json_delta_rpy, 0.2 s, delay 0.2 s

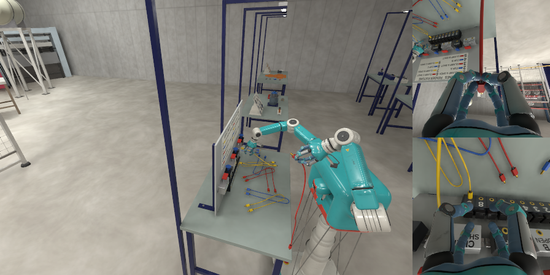R 509 -556 225, 27 -4 -96, 77 62 19, 44, tips 0 -29 123, 28 0 123, 0 28 124, -28 0 124. L 375 196 681, 60 -32 -73, -12 87 -48, 12, tips 0 9 121, 9 0 122, 0 -17 123, -17 0 123. Base. Camera 719 1002 1230, 9 -87 -48, -100 -9 -2

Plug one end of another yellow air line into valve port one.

{"right": {"position": {"x": -0.6, "y": 48.8, "z": -18.2}, "rotation": {"roll": -0.2, "pitch": -0.1, "yaw": 3.9}}, "left": {"grip": 0.00}}
